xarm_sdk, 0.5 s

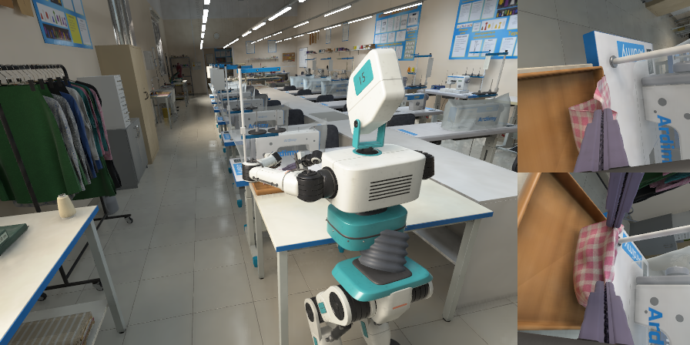R 759 48 100, 75 44 -49, 58 -7 82, 2. L 771 173 104, 81 -4 -58, 58 -6 81, 2. Base. Camera -758 658 743, 89 -26 -37, -30 -95 -5
right.set_servo_cartesian([758.7, 47.7, 100.1, 121.2, -17.7, 110.2])
right.set_gripper_position(11)
left.set_servo_cartesian([771.2, 172.5, 104.3, 125.7, -1.5, 86.3])
left.set_gripper_position(11)
base.move(0.0, 0.0, 0.0)

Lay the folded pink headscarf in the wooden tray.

right.set_servo_cartesian([736.1, 49.9, 85.4, 124.1, -19.1, 109.2])
right.set_gripper_position(0)
left.set_servo_cartesian([748.7, 175.0, 89.9, 128.6, -1.6, 86.0])
left.set_gripper_position(0)
